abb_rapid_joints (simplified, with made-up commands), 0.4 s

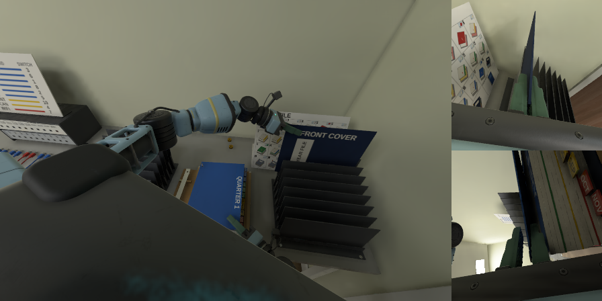R joints 8 6 -43 92 91 -29 -5, 310 138 100, 31 95 -6, 4 -8 -100, 13. L joints 83 28 -78 63 138 -39 -60, 644 45 308, 30 -89 -33, -91 -37 18, 3. Torso joints 504. Base. Head 30 45. Camera 103 40 681, 61 35 -71, 50 -87 0
T_ROB_R: MoveAbsJ [8.0,5.8,-42.7,92.5,91.2,-29.3,-4.5], v10, fine, tool0;
T_ROB_R: g_MoveTo 12.6;
T_ROB_L: MoveAbsJ [82.9,27.7,-77.6,63.3,137.8,-39.2,-60.3], v10, fine, tool0;
T_ROB_L: g_MoveTo 2.8;
Set_torso [503.8];
Set_base [0.0,0.0,0.0];
Set_head [30.0,45.1];

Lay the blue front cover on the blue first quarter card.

T_ROB_R: MoveAbsJ [2.9,12.5,-42.7,103.3,88.6,-28.7,0.2], v150, fine, tool0;
T_ROB_R: g_MoveTo 30.5;
T_ROB_L: MoveAbsJ [80.9,42.9,-75.5,75.2,141.0,-42.6,-62.2], v300, fine, tool0;
T_ROB_L: g_MoveTo 0.5;
Set_base [-0.1,-0.1,0.0];
